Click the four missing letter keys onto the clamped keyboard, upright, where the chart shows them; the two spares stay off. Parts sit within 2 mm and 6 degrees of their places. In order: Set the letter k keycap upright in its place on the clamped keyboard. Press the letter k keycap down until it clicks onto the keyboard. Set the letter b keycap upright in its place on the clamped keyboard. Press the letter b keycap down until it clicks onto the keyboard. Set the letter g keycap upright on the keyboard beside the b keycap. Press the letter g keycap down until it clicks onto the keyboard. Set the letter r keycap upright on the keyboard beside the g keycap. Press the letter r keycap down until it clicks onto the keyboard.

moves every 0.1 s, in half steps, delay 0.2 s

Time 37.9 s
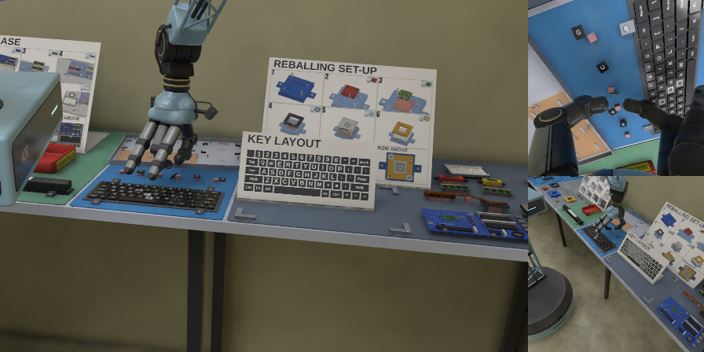C521 R455619568497600493456493410022t500476658i530625657m500521660r470625656e492473492

R501512498
R501516498501500498500
R501516498
R500514500
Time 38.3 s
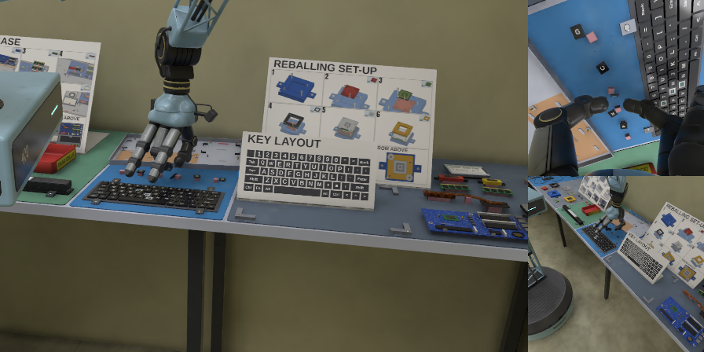C521 R455621567497600494457493410022t500476658i530625657m500521660r470625656e492474492

R500512500
R500508500
R500506500
hold
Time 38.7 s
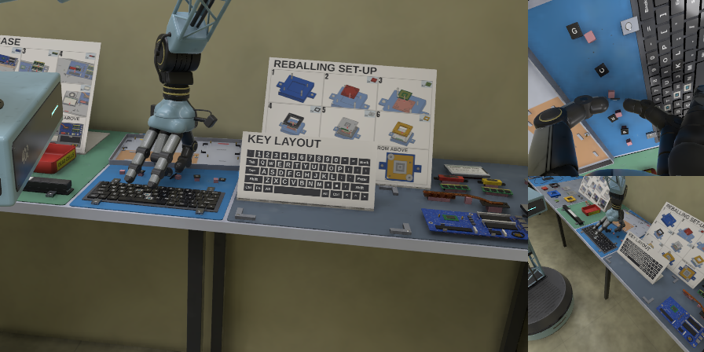C521 R455624567497600494456493410022t500476658i530625657m500521660r470625656e492476493

R500502500
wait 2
Rt500505500m500496500
Rt500507500m500495500
Rm500495500
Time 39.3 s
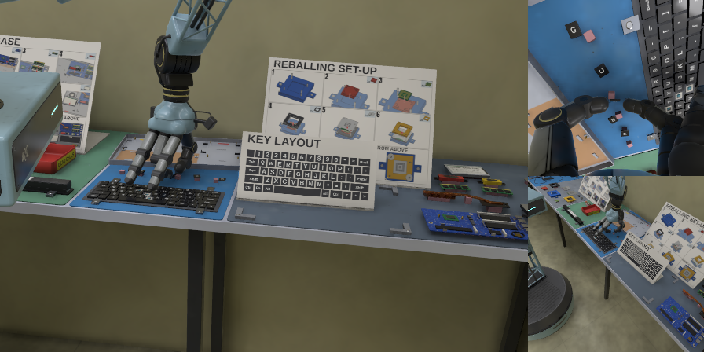C521 R455625567498600494456493410021t500477658i530625657m500521660r470625656e492476494

Rt500499500m500494500
Rt500500499i500499501m500497499r500499501
Ri500499500m500499500r500499500
Rt500504500i500500499m500499500
